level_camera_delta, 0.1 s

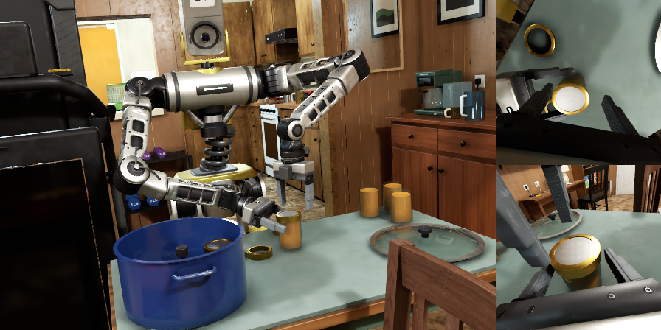R 77 410 1241, 83 32 -45, -48 0 -88, 86. L 102 355 1249, -1 100 1, 72 1 -70, 84. Base. Camera 492, -2 18 98, 100 9 0

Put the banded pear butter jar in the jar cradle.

R501491500514500525500 L542489516503476502500
